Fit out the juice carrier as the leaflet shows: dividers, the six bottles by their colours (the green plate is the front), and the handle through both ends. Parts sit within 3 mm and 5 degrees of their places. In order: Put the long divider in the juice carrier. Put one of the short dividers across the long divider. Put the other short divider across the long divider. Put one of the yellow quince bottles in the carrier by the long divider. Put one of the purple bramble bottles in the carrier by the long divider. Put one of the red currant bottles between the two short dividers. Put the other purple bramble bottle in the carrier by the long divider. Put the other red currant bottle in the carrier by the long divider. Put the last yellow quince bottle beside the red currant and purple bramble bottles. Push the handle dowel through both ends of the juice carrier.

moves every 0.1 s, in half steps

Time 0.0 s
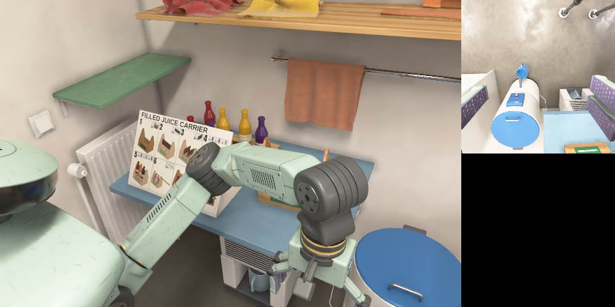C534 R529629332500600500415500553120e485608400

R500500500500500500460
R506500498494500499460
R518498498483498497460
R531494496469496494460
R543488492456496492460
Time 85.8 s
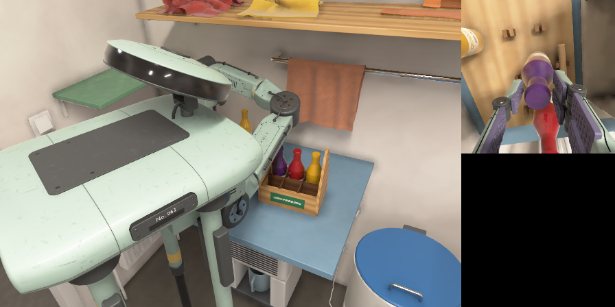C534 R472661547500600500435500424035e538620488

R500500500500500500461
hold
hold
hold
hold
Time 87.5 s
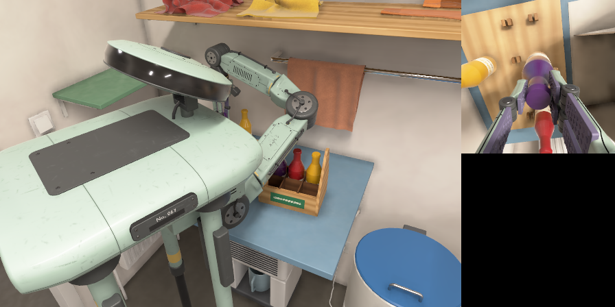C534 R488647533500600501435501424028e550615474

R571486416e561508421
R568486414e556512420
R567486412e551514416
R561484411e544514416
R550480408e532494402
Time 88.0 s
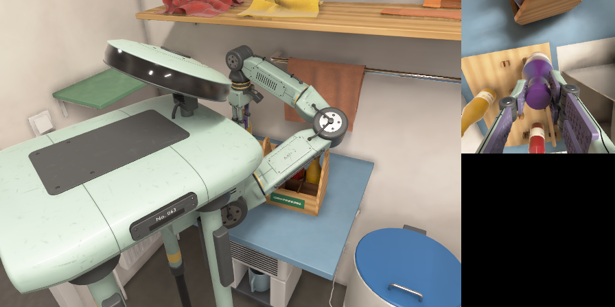C534 R506644510500600501435501424028e565618451

R539478407e520480395
R512476412e510482418
R490474416e505488439
R468478415e500486453
R459482410e498486456
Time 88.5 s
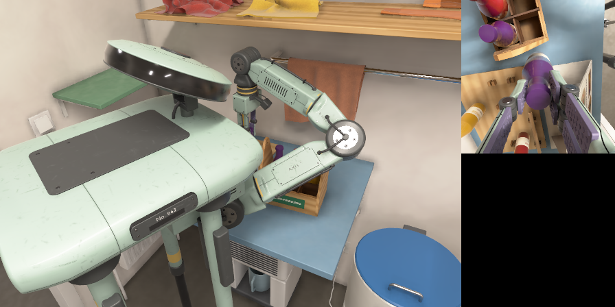C534 R507638486500600501435501424028e568614430

R467488414e500494456
R483492418e504506454
R509492430e510520453
R533490442e514530451
R562490456e508528422
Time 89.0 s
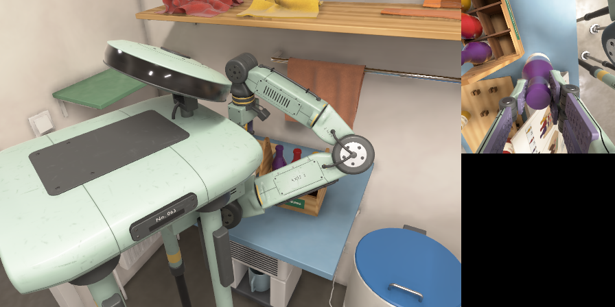C534 R506636466500600501435501424028e570617417

R584492467e489512383
R599496481e473502374
R606500494e468500395
R610506506e474502427
R609508513e479500450
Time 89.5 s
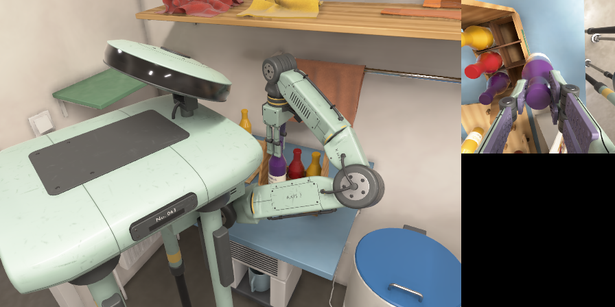C534 R532636462500600500435500424028e565620390

R601510517e475486459
R593512516e469472465
R575510513e481480481
R557508510e498498499
R536508509e506508505
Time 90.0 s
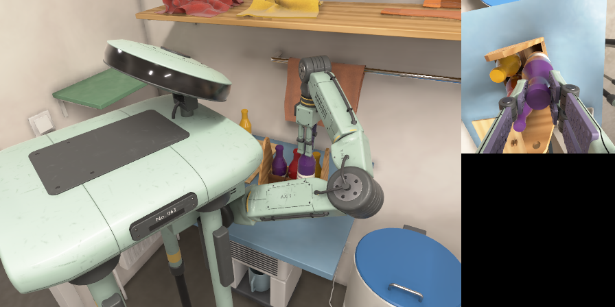C534 R554640465500600500435500424028e560617383

R522510507e505508504
R509506504
R503502502
R500500500
hold
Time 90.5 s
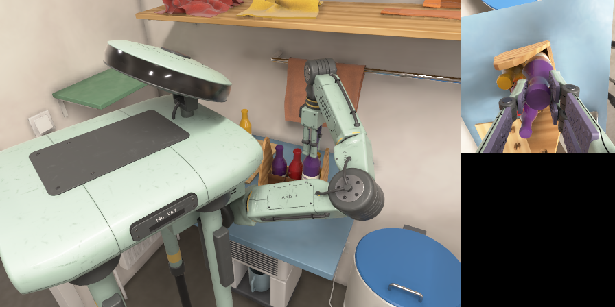C534 R557642466500600500435500424028e561618384

hold
hold
R500502500e495494496
R500508500e492490491
R500510500e488486489
R500508500e487486491
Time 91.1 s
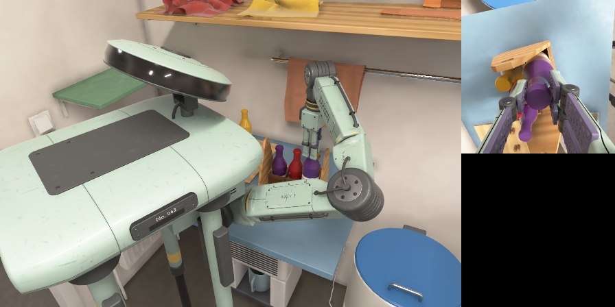C534 R557644466500600500435500424028e560617382

R498510499e493494492
R500512500e499502494
R500518500e502508497
R500522500e504512495
R498526499e504514495
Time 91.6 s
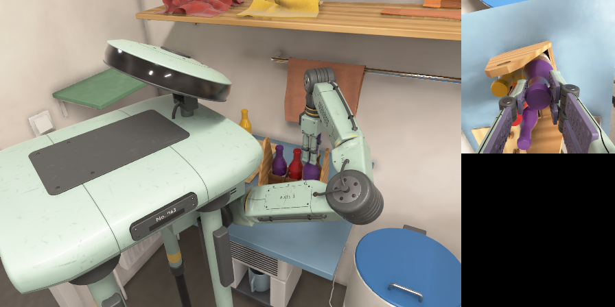C534 R557649466500600500435500424028e559618380

R498528499e504514495
R500528500e504512495
R500526500e504512495
R500528500e504514495
R500526500e502512497
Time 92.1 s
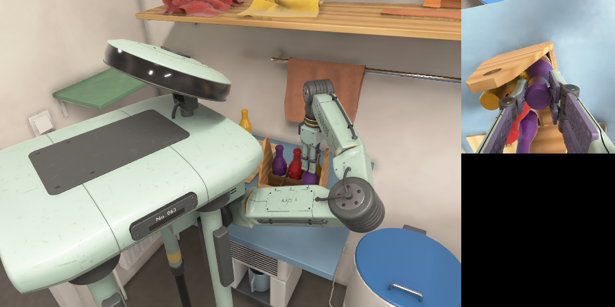C534 R557658466500600500435500424028e560622379

R500522500e502510497
R500516500e502508497
R500510500e501504498
Re500500500
R498500499
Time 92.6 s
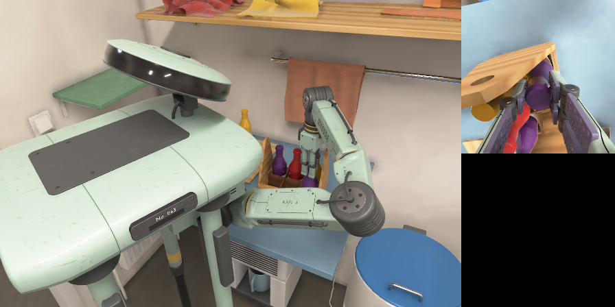C534 R557662466500600500435500424028e561624378

hold
hold
R500500500499500502500
hold
R500498500500500500500
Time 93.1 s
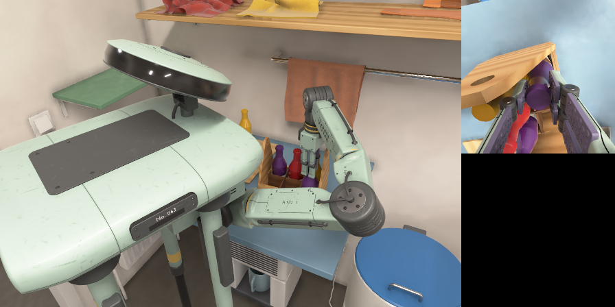C534 R557662466500600500435500424028e561624379

hold
hold
hold
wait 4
R500498500500500500510
R500500500500500500509
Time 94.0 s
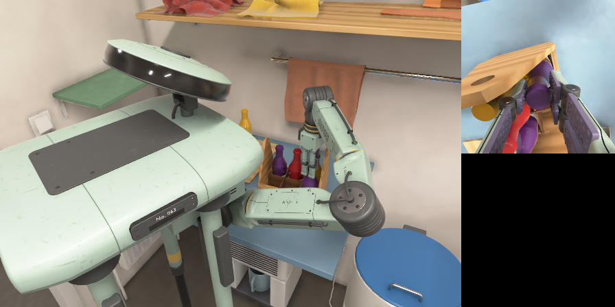C534 R557662466500600500435500424032e561624378

hold
hold
hold
R500492500
R498480499
R497464500
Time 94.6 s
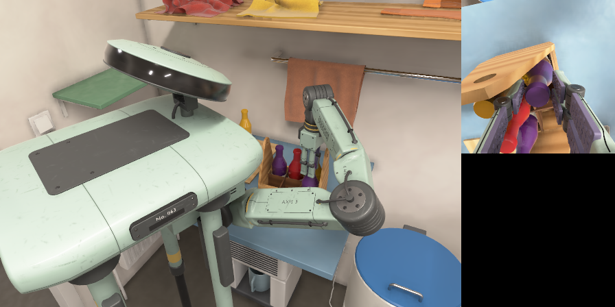C534 R557660466500600500435500424037e561623379

R499448502
R494440515499500502500e497462525
R484446538499500502509e501454543
R472452562e506450564
R461456583500498500500e507448582
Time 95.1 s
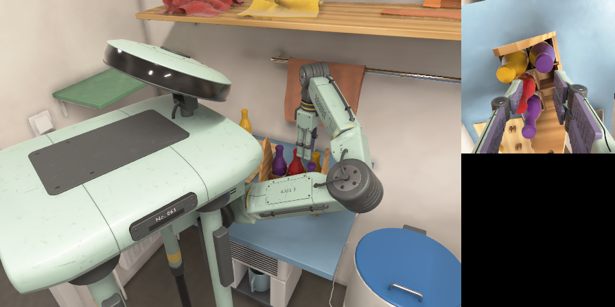C534 R554645474500600500435500424044e561613388

R454464590502496501500e511460593
R447470595502492501500e524486607
R440480595503490502500e524498612
R434488593503488502500e520508614
R429492584503486502500e508504605
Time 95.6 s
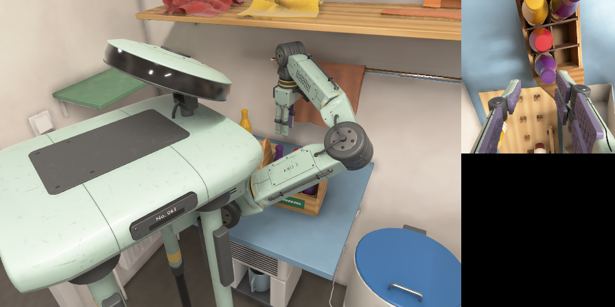C534 R541638496498600500440499420046e565608417

R420500578503486502500e498500598
R412506572505486504500e497512602
R410510568505486504500
R411512564504484505500
R405512562502484504500
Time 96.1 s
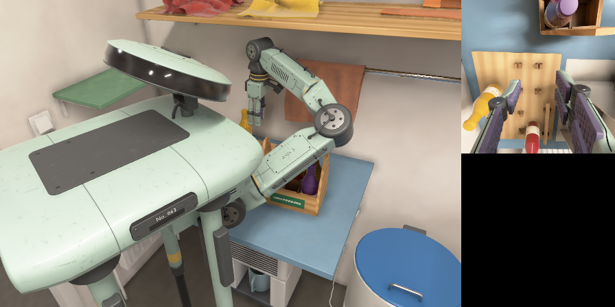C534 R518639516496600502451500413046e563609444

R405512562504484505500e472518599
R405512562504482505500e468522598
R408512561504484505500e459510586
R408510561502484504500e448500581
R407508563502484504500e443502577
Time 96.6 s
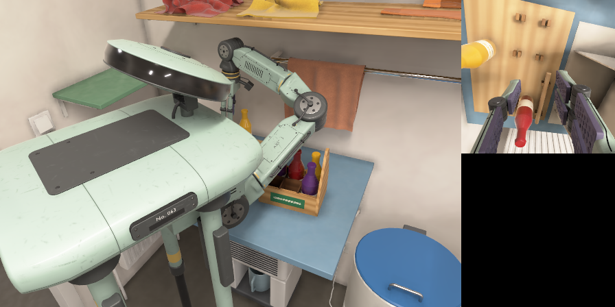C534 R490642535491600502467499406046e552611469

R407508563504486505500e437502575
R408508561505488504500e434504570
R406506560503488502500e426504567
R409506560502488504500e422506562
R410508558502490504500e420504555
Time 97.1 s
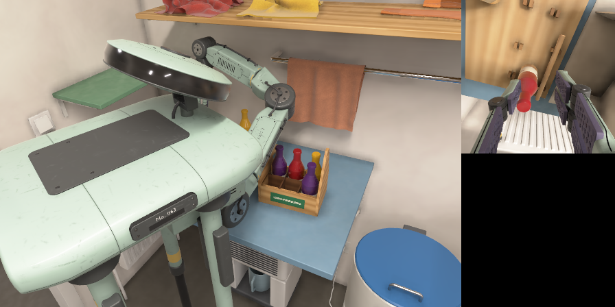C534 R464644551488599502479499402046e531612489

R425508549503492502500
R443506537
R463508527
R479510515
R491512508
